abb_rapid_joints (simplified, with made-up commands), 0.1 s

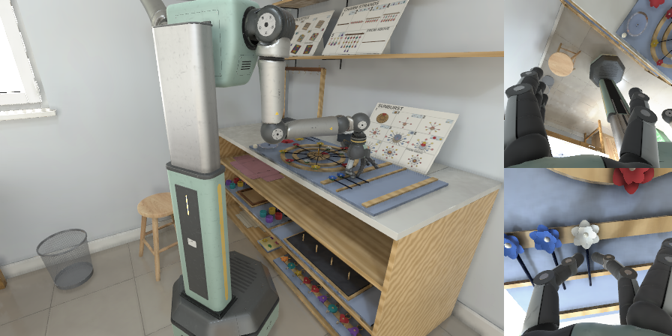R joints -3 -4 42 102 20 -92 -34, 344 -504 835, 9 -5 -99, 87 -48 10, 11, tips 0 -15 145, 23 103 129, 0 13 147, -23 102 129. L joints 161 52 -139 121 -84 39 -127, 410 330 1315, 0 0 -100, 0 -100 0, 126, tips 0 76 145, 23 -74 147, 0 -74 147, -23 -74 147. Torso joints 888. Base. Camera -786 -691 1308, 78 50 -38, 54 -84 -2
T_ROB_R: MoveAbsJ [-2.5,-3.8,42.4,101.7,20.3,-91.7,-33.9], v10, fine, tool0;
T_ROB_R: g_MoveTo 10.7;
T_ROB_R: Set_thumb [0.0,-15.4,144.6];
T_ROB_R: Set_index [23.0,102.7,129.1];
T_ROB_R: Set_middle [0.0,13.0,146.7];
T_ROB_R: Set_ring [-23.0,102.4,129.2];
T_ROB_L: MoveAbsJ [161.3,52.0,-138.7,121.0,-83.7,39.0,-126.8], v10, fine, tool0;
T_ROB_L: g_MoveTo 126.1;
T_ROB_L: Set_thumb [0.0,75.7,144.9];
T_ROB_L: Set_index [23.0,-74.0,146.6];
T_ROB_L: Set_middle [0.0,-74.0,146.6];
T_ROB_L: Set_ring [-23.0,-74.0,146.6];
Set_torso [887.8];
Set_base [0.0,0.0,0.0];

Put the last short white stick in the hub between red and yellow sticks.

T_ROB_R: MoveAbsJ [-2.3,-4.2,42.8,100.9,20.1,-90.7,-34.2], v60, fine, tool0;
T_ROB_R: g_MoveTo 3.1;
T_ROB_R: Set_thumb [0.0,-11.4,144.6];
T_ROB_R: Set_index [23.0,102.8,129.4];
T_ROB_R: Set_middle [0.0,8.1,146.7];
T_ROB_R: Set_ring [-23.0,102.2,129.9];
T_ROB_L: MoveAbsJ [161.3,51.9,-138.7,121.0,-83.7,39.0,-126.8], v10, fine, tool0;
Set_base [-0.1,-0.1,0.0];
